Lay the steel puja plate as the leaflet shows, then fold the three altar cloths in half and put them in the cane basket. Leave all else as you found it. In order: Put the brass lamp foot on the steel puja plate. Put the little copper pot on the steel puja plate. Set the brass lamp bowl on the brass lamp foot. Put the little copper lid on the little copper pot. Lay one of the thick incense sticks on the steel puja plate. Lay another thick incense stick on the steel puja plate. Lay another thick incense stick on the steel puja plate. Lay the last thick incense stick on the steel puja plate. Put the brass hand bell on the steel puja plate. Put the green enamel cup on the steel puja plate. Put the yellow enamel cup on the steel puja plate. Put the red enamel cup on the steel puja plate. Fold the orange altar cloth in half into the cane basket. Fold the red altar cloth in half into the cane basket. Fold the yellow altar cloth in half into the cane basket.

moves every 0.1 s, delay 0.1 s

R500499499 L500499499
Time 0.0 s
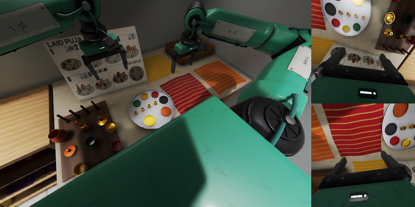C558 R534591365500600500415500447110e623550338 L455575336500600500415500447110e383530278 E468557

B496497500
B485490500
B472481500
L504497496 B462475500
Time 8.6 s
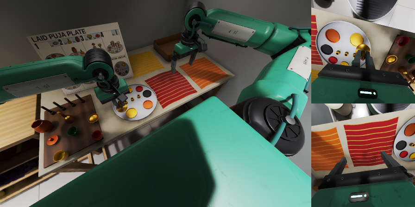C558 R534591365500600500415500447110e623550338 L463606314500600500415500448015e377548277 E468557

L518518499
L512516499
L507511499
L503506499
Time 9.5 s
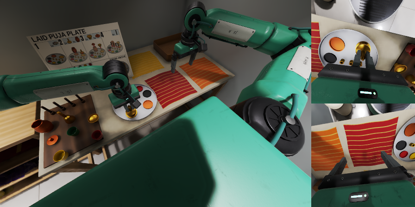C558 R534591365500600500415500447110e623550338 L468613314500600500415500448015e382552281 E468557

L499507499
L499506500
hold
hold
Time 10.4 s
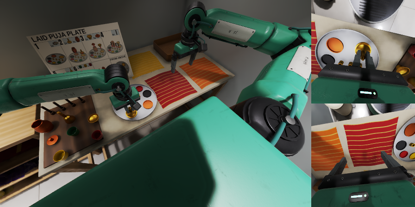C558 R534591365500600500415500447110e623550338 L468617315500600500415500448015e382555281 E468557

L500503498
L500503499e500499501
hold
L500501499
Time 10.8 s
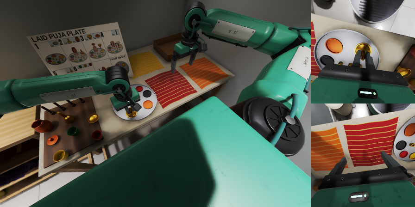C557 R534591365500600500415500447110e623550338 L468618315500600500415500447015e382554282 E468557

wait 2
L500503499
L500504499
L500506499
L500507499
L500508499
L500510499
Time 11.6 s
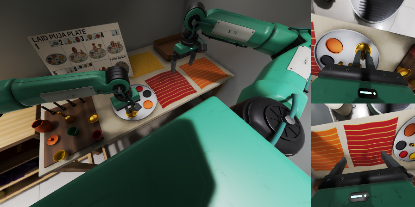C557 R534591365500600500415500447110e623550338 L468618315500600501415500447015e382555282 E468557

hold
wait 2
L500506499
L500503499
L500500499
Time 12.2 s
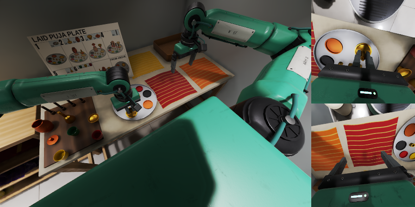C557 R534591365500600500415500447110e623550338 L468618315500600501415500447015e382555282 E468557

L500498499
L500495499
L500493498
hold
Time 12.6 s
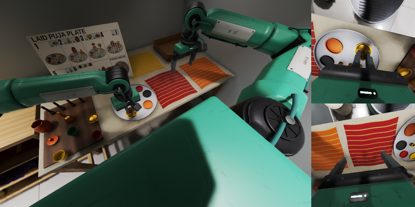C558 R534591365500600500415500447110e623550338 L468617315500600500415500448015e382554282 E468557

hold
hold
L499500499
L499502499
L500504499
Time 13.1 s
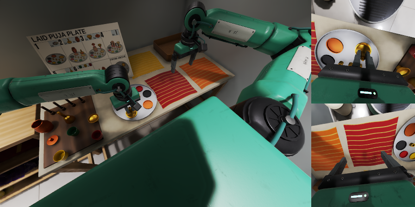C558 R534591365500600500415500447110e623550338 L468617314500600500415500448015e382554281 E468557

L500505499
L500506499
L500508499
L499510499
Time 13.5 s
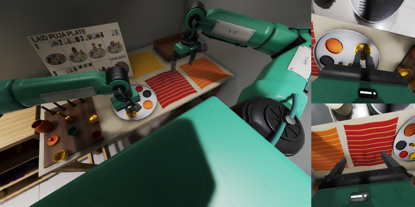C557 R534591365500600500415500447110e623550338 L468619315500600501415500447015e382555282 E468557

L499512499
L499513499
L499512499
hold
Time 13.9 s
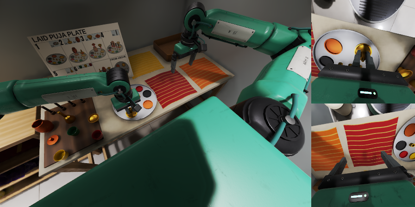C557 R534591365500600500415500447110e623550339 L468620315500600501415500448015e382555282 E468557

hold
L500508499
L500505499
L500502499
L500499499
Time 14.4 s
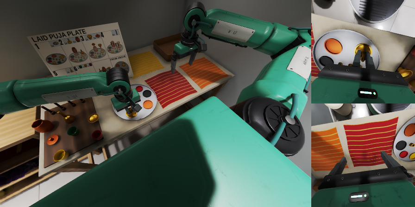C557 R534591365500600500415500447110e623550338 L468619315500600501415500447015e382555282 E468557

L499495499
L499493499
L500494498
hold
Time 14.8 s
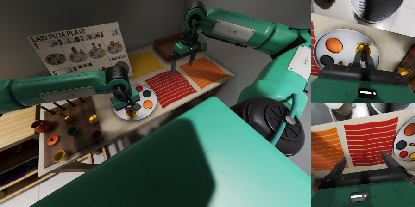C558 R534591365500600500415500447110e623550338 L468618314500600500415500448015e382554282 E468557

hold
hold
L500501499
L500503499
L500504499
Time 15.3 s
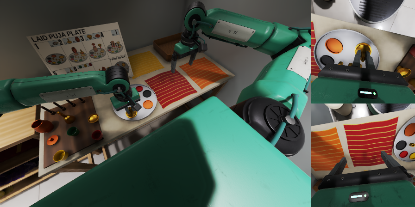C558 R534591365500600500415500447110e623550338 L468618314500600500415500448015e382555282 E468557

L499503499
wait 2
L500500499
hold
L500500499500500500530
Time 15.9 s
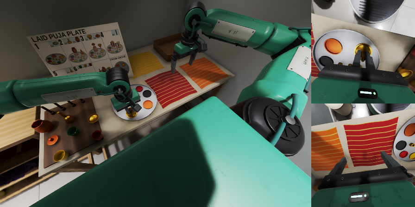C558 R534591365500600500415500447110e623550338 L468619315500600500415500447015e382555282 E468557

hold
hold
hold
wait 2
L500491499500500500503
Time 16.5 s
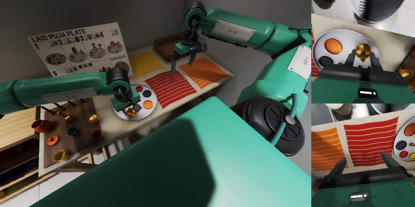C558 R534591365500600500415500447110e623550338 L468620315500600500415500448045e382555282 E468557

L500482499500500500510
L500474498
L498469498500500500507
L489465497
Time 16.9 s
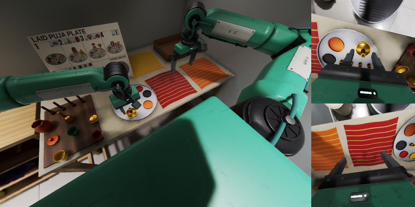C558 R534591365500600500415500447110e623550338 L468609314500600500415500448062e382550281 E468557

L479464496500500500507
L468468494
L461475493
L459485492
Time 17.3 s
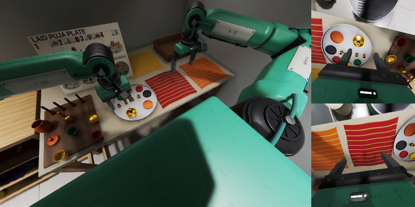C558 R534591365500600500415500447110e623550338 L455596313500600500415500448069e372543272 E468557

L461493492500500500504
L460498491e475500468
L458499491
L456499490
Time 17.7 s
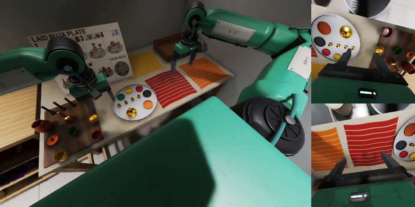C558 R534592365500600500415500447110e623550338 L437594309500600500415500448073e361543257 E468557

L455499490500500500504
L454499490
L454499489
L454499489e485503462
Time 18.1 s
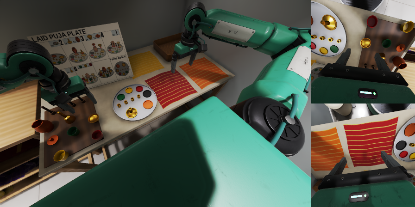C557 R534592365500600500415500447110e623550338 L420594306501600500415501448077e352546240 E468557

L454499489500500501503e487501462
L454499489e489502463
L455500489e491504465
L457499489
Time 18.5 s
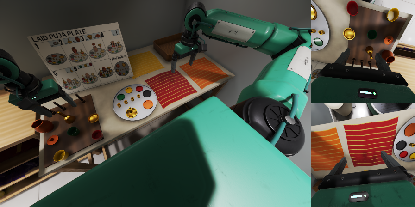C557 R534591365500600500415500447110e623550338 L400594301500600500415500448080e347547223 E468557

L460499489500500500504
L462499489
L464502489
L465511489
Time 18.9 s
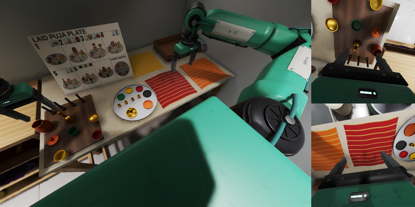C557 R534591365500600500415500447110e623550338 L381595296500600500415500448084e345549211 E468557

L467522490
L476532492
L487537495500499500503e500510492
L495536498
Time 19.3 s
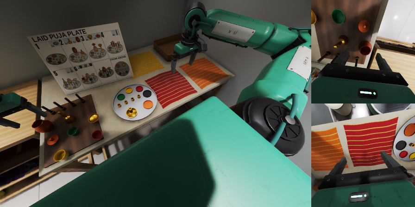C557 R535591365500600500415500447110e623550338 L370608293501600500415500447086e344554204 E468557

L499531499
L501523499
L501515499
L501508499
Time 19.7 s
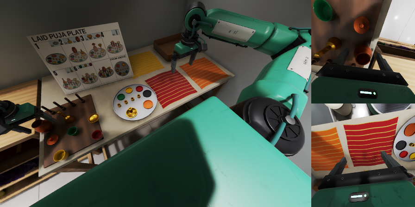C557 R534591365500600500415500447110e623550338 L370618293500600500415500447087e344557204 E468557

hold
hold
hold
L500499499500500500494
hold
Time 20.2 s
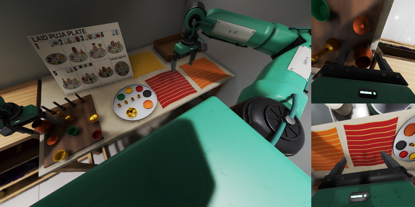C557 R534591365500600500415500447110e623550338 L370619293500600500415500447084e344557204 E468557

L500499500500500500494
L500499500500500500494
L501499499500500500494
L501499499501500500494
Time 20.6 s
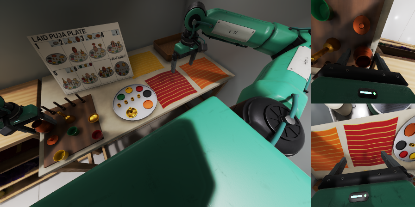C557 R534591365500600500415500447110e623550338 L369619293500600500415500447072e344557204 E468557

L500499499501500500494
L500499499500500500494
L500499499500500500494
L500499499500500500494
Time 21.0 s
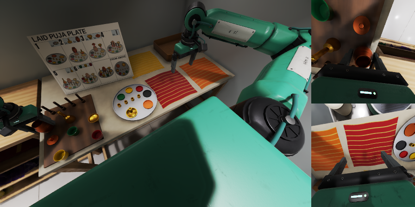C557 R534591365500600500415500447110e623550338 L370619293500600500415500447060e344557204 E468557

L500500499500500500494
L501500499500500500494
hold
L500500500500501500494
hold
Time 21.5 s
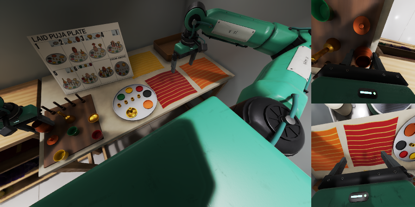C557 R534591365500600500415500447110e623550338 L369619293500600500415500448056e344557204 E468557

hold
hold
L501491499
L500482499
L500472499
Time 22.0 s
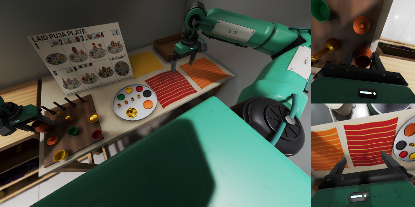C557 R535591365500600500415500447110e623550338 L370617293500600500415500448056e344556203 E468557

L502466499
L507464499
L514465500e500487507
L527468502e501484515
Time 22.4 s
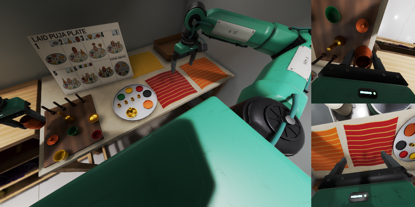C557 R535592365500600500415500447110e623550338 L373601293500600500415501448056e344552205 E468557

L538473503
L542483505
L541491506
L539497507500500500500
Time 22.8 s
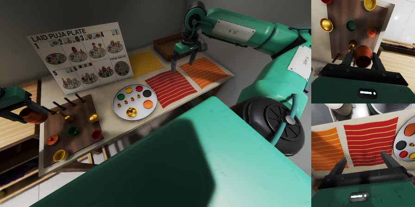C557 R534591365500600500415500447110e623550338 L387593295500600500415500448056e345547214 E468557

L539499508
L541500510
L541500511
L541500511e511495538
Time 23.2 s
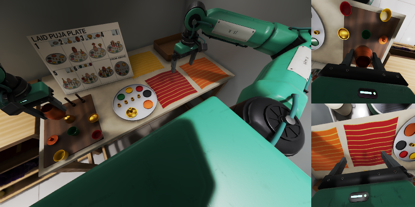C557 R534591365500600500415500447110e623550338 L405593300500600500415500448056e348546229 E468557

L542500511e513492538
L543500512e516496541
L543500512e518497541
L542500513
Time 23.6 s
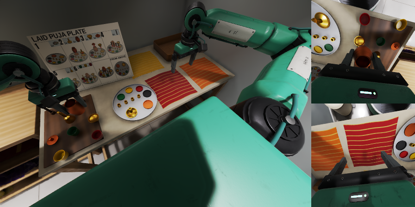C557 R534591365500600500415500447110e623550338 L423594305500600500415500448056e355544247 E468557

L542500513
L543500513
L543500513
L542501514
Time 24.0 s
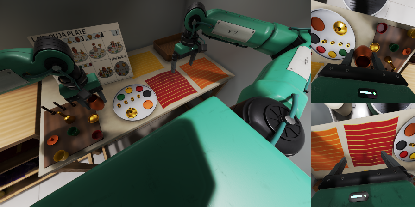C558 R534592365500600500415500447110e623550338 L444594312500600500415500448056e366543264 E468557

L541501513
L540501512
L541501512e533495530
L543503513e536497530
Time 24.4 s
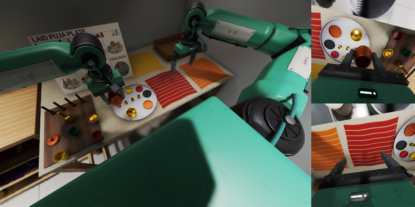C558 R534592365500600500415500447110e623550338 L460595318500600500415500448056e379542278 E468557

L545506514
L545511515
L543514514
L534518511
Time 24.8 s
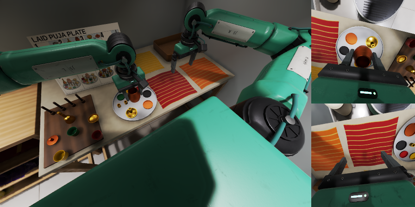C558 R534592365500600500415500447110e623550338 L482600325500600500415500448056e396544290 E468557

L523521507
L512524503
L504526501
L500522500
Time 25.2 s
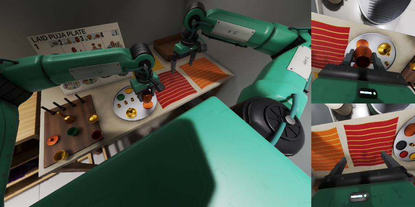C558 R534592365500600500415500447110e622550338 L489609328500600500415500448056e403550294 E468557

L500515499
L500508499
hold
hold
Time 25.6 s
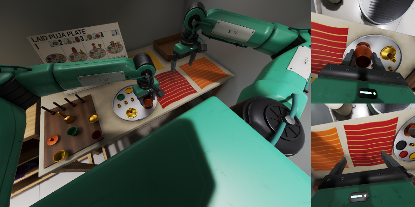C558 R534592365500600500415500447110e623550338 L489616328500600500415500448056e403552294 E468557

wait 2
L499500499
L499503499
L500504499
L500503499
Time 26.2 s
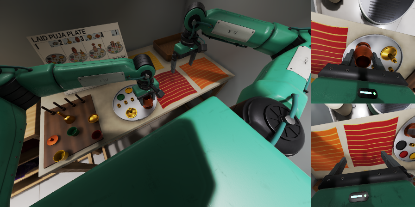C558 R534592365500600500415500447110e623550338 L489617328500600500415500448056e403553294 E468557

hold
hold
hold
L499501498
L499503498
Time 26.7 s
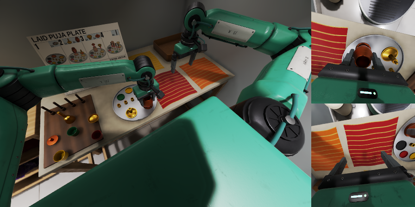C558 R534592365500600500415500447110e623550338 L489618328500600500415500448056e403553294 E468557

L500503499
L500503499
L500503499
L500502499
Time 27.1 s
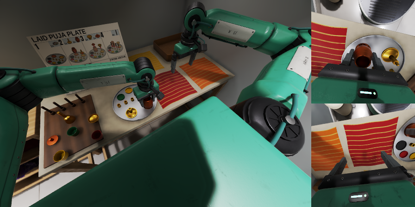C558 R534592365500600500415500447110e623550338 L489619328500600500415500448056e403554294 E468557

L500501499
hold
hold
L499501499500500500520
hold
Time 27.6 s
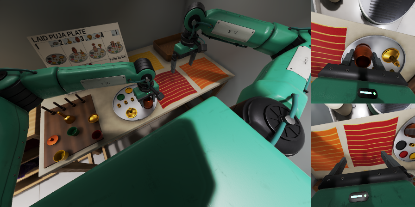C558 R534592365500600500415500447110e623550338 L489620328500600500415500448059e403555294 E468557

hold
L500499498
hold
hold
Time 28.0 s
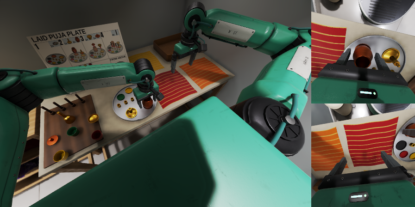C558 R534592365500600500415500447110e623550338 L489620328500600500415500448076e403555294 E468557

hold
L500491499
L500481499
L500473499
L498468498
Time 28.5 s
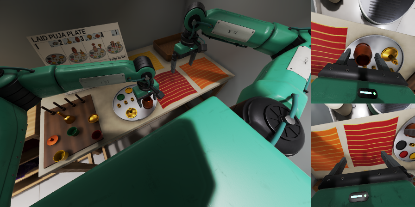C558 R534592365500600500415500447110e623550338 L489613328500600500415500448076e403551294 E468557

L488468495
L477470491500500500497
L468479487
L461488485
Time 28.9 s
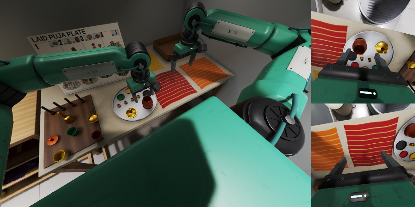C558 R534592365500600500415500447110e622550338 L482602325500600501415501448073e394545289 E468557

L458495484
L457498484
L457500483
L456501482
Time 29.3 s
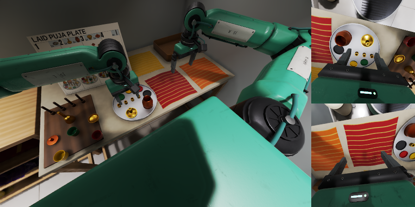C558 R534592365500600500415500447110e623550338 L464600319501600501415501448073e378545278 E468557

L455501482
L456501482e468500464
L458502483
L460502484
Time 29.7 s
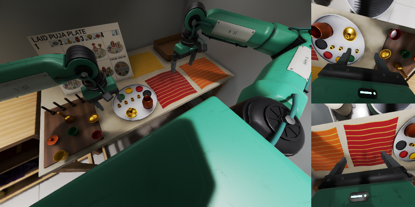C557 R534591365500600500415500447110e623550338 L443601311500600501415501448073e364546262 E468557

L463503485
L466506486500499501497
L470517488
L474529490500500500500
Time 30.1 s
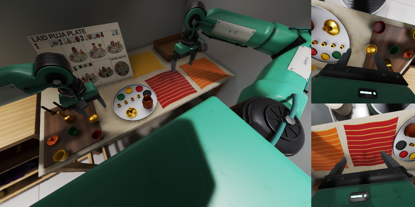C557 R534591365500600500415500447110e623550338 L428605305500600501415500447070e355549248 E468557

L485533493
L495529497e498513497
L500522499
L500515499
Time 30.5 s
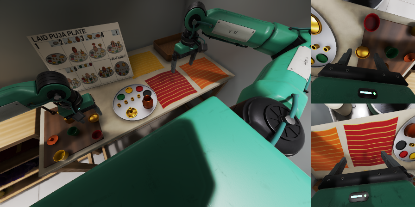C557 R534591365500600500415500447110e623550338 L424618304500600500415500447070e353555244 E468557

L500507499500500500500
hold
hold
L500499499500500500494
